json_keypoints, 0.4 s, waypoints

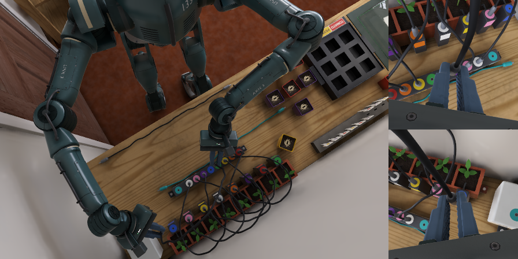R 712 -238 230, 48 42 -77, 65 -76 0, 11. L 574 -1 196, 61 -24 -76, -35 -94 2, 11. Base. Camera 563 -93 1040, -13 7 -99, 34 94 2
{"right": {"points": [653.6, -288.3, 322.3, 701.7, -226.7, 229.9, 721.7, -250.2, 229.8]}, "left": {"points": [501.0, 28.1, 286.6, 568.3, -15.2, 195.9, 579.0, 13.6, 195.3]}, "base": [0.0, 0.0, 0.000]}

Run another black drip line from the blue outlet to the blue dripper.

{"right": {"points": [669.0, -256.3, 241.9, 732.0, -211.3, 149.7, 741.4, -229.0, 149.7]}, "left": {"points": [511.3, 12.3, 196.6, 584.5, -17.5, 105.8, 589.1, 1.9, 105.4]}, "base": [0.3, 0.0, 0.000]}
